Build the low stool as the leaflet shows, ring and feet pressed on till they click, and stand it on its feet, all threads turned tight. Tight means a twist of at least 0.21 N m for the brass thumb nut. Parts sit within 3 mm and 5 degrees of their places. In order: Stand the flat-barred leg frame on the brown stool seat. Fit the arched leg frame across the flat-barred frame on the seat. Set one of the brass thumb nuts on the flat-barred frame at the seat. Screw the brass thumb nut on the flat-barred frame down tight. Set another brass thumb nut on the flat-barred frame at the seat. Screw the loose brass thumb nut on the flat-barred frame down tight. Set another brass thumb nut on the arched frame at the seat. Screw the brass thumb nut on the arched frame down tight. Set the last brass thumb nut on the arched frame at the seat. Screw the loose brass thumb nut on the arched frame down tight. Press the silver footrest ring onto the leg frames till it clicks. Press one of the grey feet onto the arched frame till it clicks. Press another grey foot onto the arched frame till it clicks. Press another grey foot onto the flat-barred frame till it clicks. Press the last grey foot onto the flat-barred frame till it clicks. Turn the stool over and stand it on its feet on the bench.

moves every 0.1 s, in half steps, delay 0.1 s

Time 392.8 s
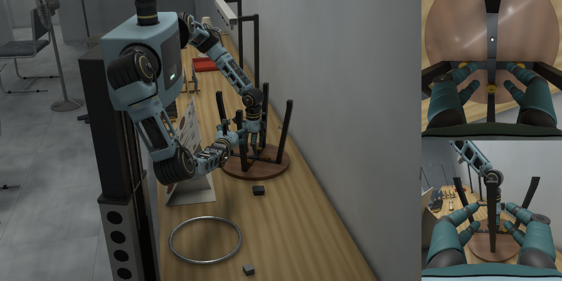C528 R514699647535500594594500465043t518470631i519530631m481530631r481470631e468668530 L533743692500600500542500591044t519530631i519470631m481470631r481531631e487632718

hold
hold
R496500497
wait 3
L499520498t500507500i500493500m500493500r500507500
L499540498t500511500i500489500m500489500r500511500
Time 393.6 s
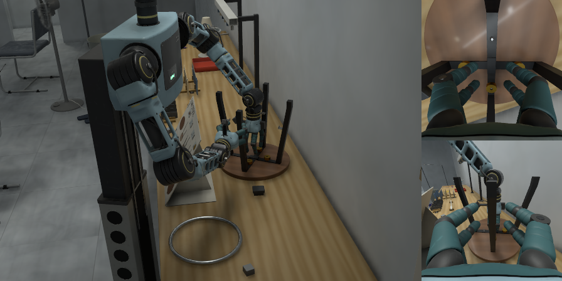C528 R514699647535500594594500465043t518470631i519530631m481530631r481470631e468668530 L533743692500600500542500591044t519530631i519470631m481470631r481531631e487632718

L498550496
L498544496t500504500i500496500m500495500r500504500
L496528497t500505500i500494500m500494500r500505500
L497514499r500504500
L497504499
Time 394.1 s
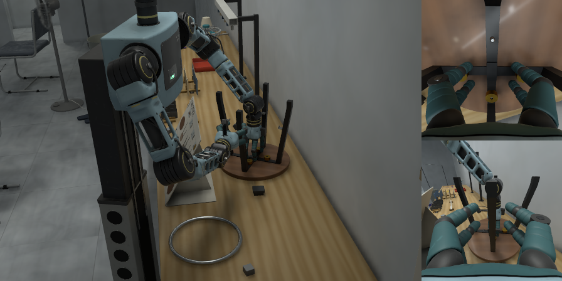C528 R514699647535500594594500465043t518470631i519530631m481530631r481470631e468668530 L533750692500600499542501591064t519541632i519460631m481460631r481540631e487638714

hold
L497500499500496500500
L497498499500490500500
L496498500500484500500
L496498500500480500500
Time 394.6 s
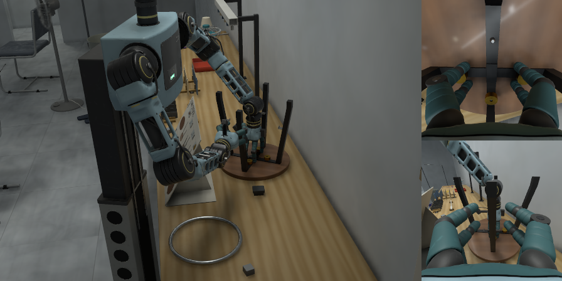C528 R514699647535500594594500465043t518470631i519530631m481530631r481470631e468668530 L533751692500600500540500592072t519544632i519456631m481456631r481543631e487639714

L494498501500476500500
L492498502501474502500r500502500
L490500503501470502500i500495500
L487500502500470500500i500493500r500505500
L487500502502468499500i500491500r500507499
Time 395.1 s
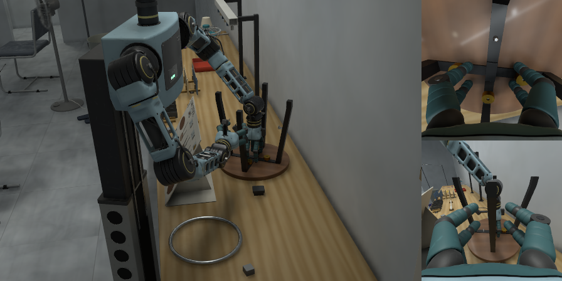C528 R514699647535500594594500465043t518470631i519530631m481530631r481470631e468668530 L534751692500600500529501596066t519544632i519462631m481456631r481540631e487639714

L487500502502468499500i500489500r500508499
L490500503502466499500i500488500r500510499
L490500503500466500500i500486500r500512499
L489500501500466500500i500484499r500514499
L487500502501468502500i500482499r500516499
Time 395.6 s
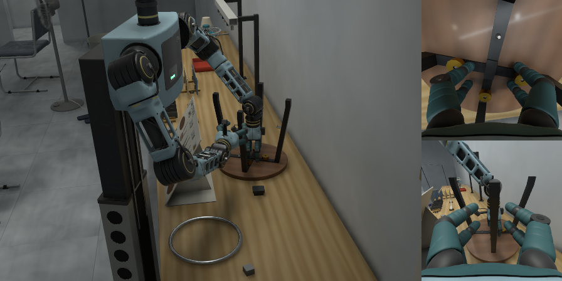C528 R514699647535500594594500465043t518470631i519530631m481530631r481470631e468668530 L533751693500600499512501599064t519544632i519464631m481456631r481536631e486638715

L486502503503472501500i500480499r500518499
L487502504503474501500i500479498r500520499
Li500477498r500522498
Li500476497r500524498
Li500475497r500526497
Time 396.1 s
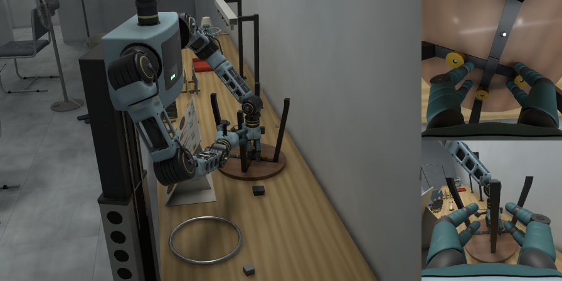C528 R514699647535500594594500465043t518470631i519530631m481530631r481470631e468668530 L532751693500600500498500600065t519544632i519463631m481456631r481535631e486638715

Li500474496r500528497
L494502501i500472496r500530496
Li500471495r500532495
Li500470495r500534495
Li500469494r500535494
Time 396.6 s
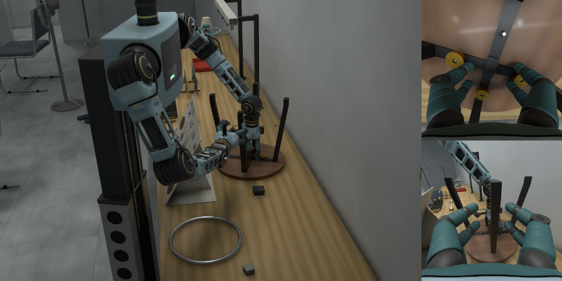C528 R514699647535500594594500465043t518470631i519530631m481530631r481470631e468668530 L532751693500600500496500600065t519544632i519463631m481456631r481535631e486638715

Li500467493r500536493
Li500466493r500537492
L496502500500494500500i500465492r500538491
Li500464492r500538491
Li500463491r500539490
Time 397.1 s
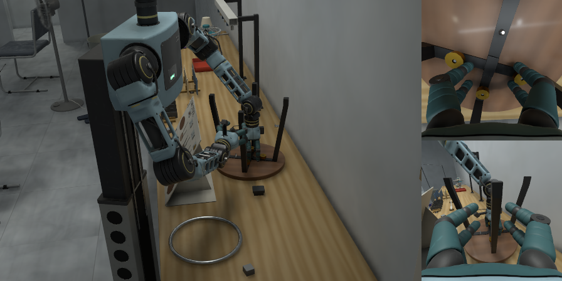C528 R514699647535500594594500465043t518470631i519530631m481530631r481470631e468668530 L532751693500600500496500600066t519544632i519462631m481456631r481538631e486638715

Lt500498499i500476496m500503500r500525496
L495500498t500495500i500501500m500509500r500498500
L495496498t500482498i500527495m500528496r500473495
L496490497t500464490i500553477m500553479r500446477
L497478499t500455480i500562458m500559462r500438459
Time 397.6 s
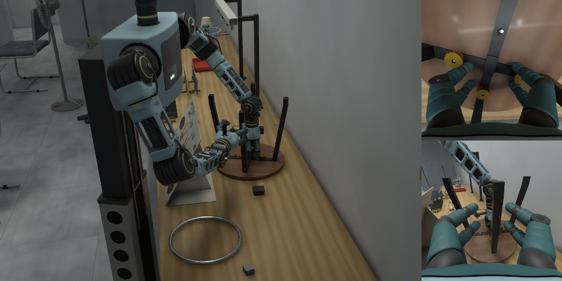C528 R514699647535500594594500465043t518470631i519530631m481530631r481470631e468668530 L531751693500600500495500600056t519538631i519465631m481465631r481536631e485638715

L499458498t500502502i500489503m500491503r500510503
L497438499
L497444499r500524510
L497462499
hold
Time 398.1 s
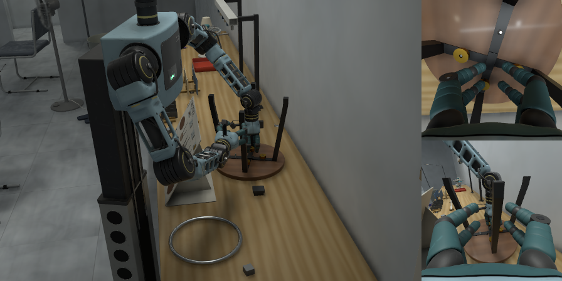C528 R514699647535500594594500465043t518470631i519530631m481530631r481470631e468668530 L531744693500600500493500600025t519524630i519483628m481480629r481519629e485632718

hold
hold
hold
hold
L495504498500510500500t500509500i500491500m500491500r500510500
L491510495500520500500t500510500i500490500m500490500
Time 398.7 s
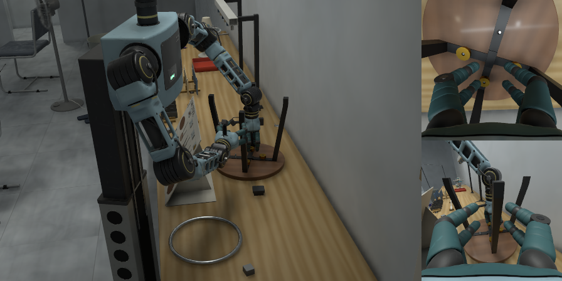C528 R514699647535500594594500465043t518470631i519530631m481530631r481470631e468668530 L531741693500600500493500600040t519528631i519472631m481472631r481528631e485631719

L487518495499530498500r500509500
L484522495499536498500
L484526495499536498500t500505500i500495500m500495500r500505500
L486528494500532500500t500504500
L489530496500522500500
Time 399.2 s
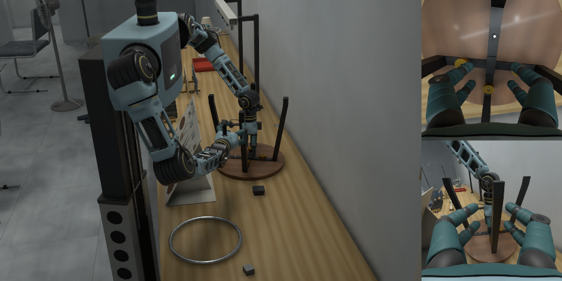C528 R514699647535500594594500465043t518470631i519530631m481530631r481470631e468668530 L529745693500600499514501599062t519539631i519461631m481461631r481539631e485632718

L494530496
L496526497
L497522499
L497514499
Lt500506500i500494500m500494500r500506500
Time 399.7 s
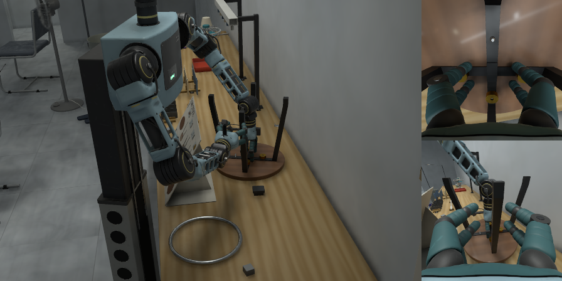C528 R514699647535500594594500465043t518470631i519530631m481530631r481470631e468668530 L528751692500600499522501598065t519541631i519459631m481459631r481540631e485637716

Lt500510500i500490500m500490500r500510500
hold
hold
Li500494500m500495500
Lt500503499i500493499m500494499r500504499
hold
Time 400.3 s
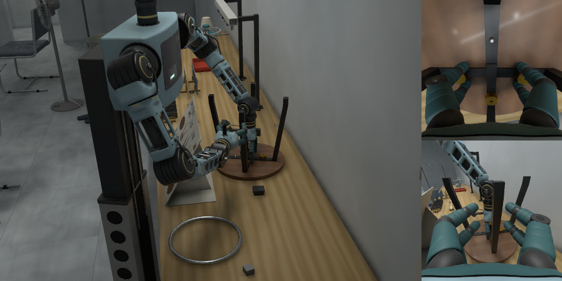C528 R514699647535500594594500465043t518470631i519530631m481530631r481470631e468668530 L528752693500600499522501598080t519550631i519454631m481453632r481548631e485638715

L501500497502496499500t499503499i500492499m500493499r500505499
L501498497502492499500i500491499m500492499
L504498498502486499500i500490499r500506499
L506498499500482500500m500492499r500507499
L509498500500478500500i500489499m500492498r500508499
L512498501502474499500i500489499m500492498r500510499
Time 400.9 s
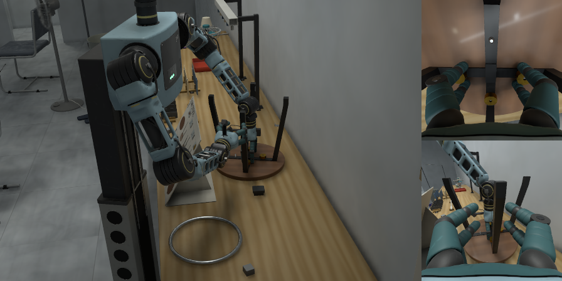C528 R514699647535500594594500465043t518470631i519530631m481530631r481470631e468668530 L528752693500600499518501598081t519550631i519453632m481451632r481546631e485638715

L512500501502472499500t500503500i500488498m500492498
L512500501502470499500i500488498r500512498
L510500502500470500500i500488498r500514498
L508500503500472500500i500487498
L507500501499474498500t499503500i500487497r500516497
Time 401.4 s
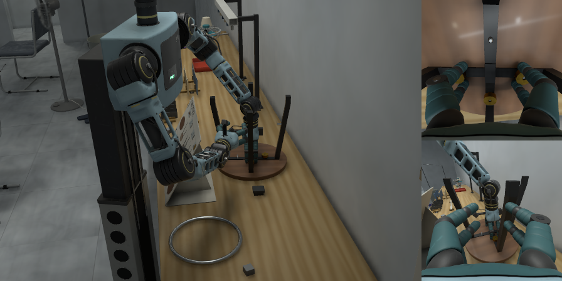C528 R514699647535500594594500465043t518470631i519530631m481530631r481470631e468668530 L531752693500600500505500600082t519550631i519452632m481449631r481545632e485639715

L505500502499478498500i500486497r500517497
Lr500518497
Li500485496r500519496
L500500500500494500500t499503499r500520496
L500500500500498500500t499498499i500496498m500502499r500505498
Lt500497499i500502499m500504500r500500499
Lt500495500i500504500m500506500r500498499
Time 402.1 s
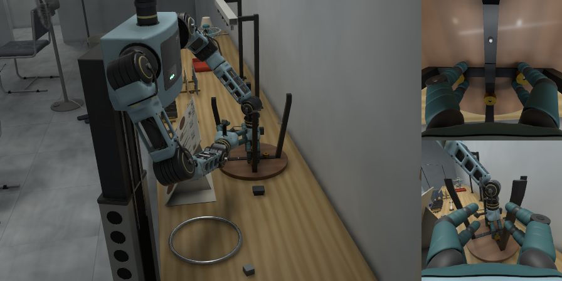C528 R514699647535500594594500465043t518470631i519530631m481530631r481470631e468668530 L532752693500600500498500600082t519550631i519452631m481449631r481545632e485639714

Lt500494500i500505500m500507501r500498500
Lt500494500i500505500r500498500
Lt500480499i500529497m500529497r500471496
Lt500463492i500553482m500553482r500447481
L496494497t500453481i500563462m500563462r500437462
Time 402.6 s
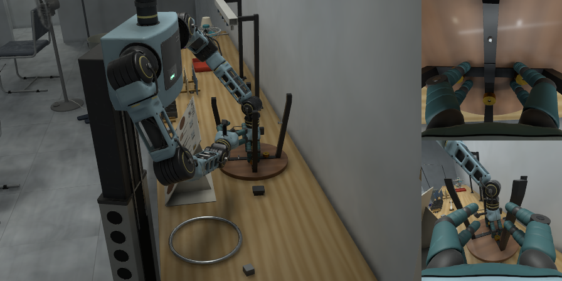C528 R514699647535500594594500465043t518470631i519530631m481530631r481470631e468668530 L532752693500600500497500600063t519540631i519461631m481460631r481539631e485639714

L497490499t500508501i500486502m500486502r500515502
L497482499
L497472499t499516507i500471513m500479508r500524510
L499454498
L499442498
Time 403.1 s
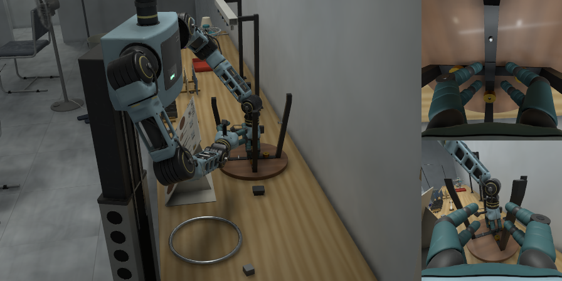C528 R514699647535500594594500465043t518470631i519530631m481530631r481470631e468668530 L532750693500600500497500600037t519530630i519477629m481475630r481524629e485638715

L498450496
hold
hold
hold
hold
